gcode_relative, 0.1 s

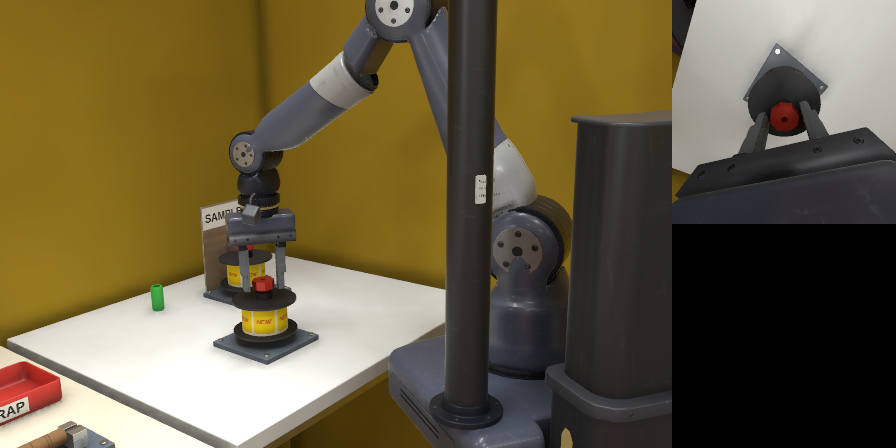R 362 318 111, -1 0 -100, 5 100 0, 46. Camera -779 531 491, 93 -28 -24, -30 -96 -3

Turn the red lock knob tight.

G91 G1 X0.6 Y0.5 Z-0.8 A-0.1 B-0.5 C7.4 S28.4
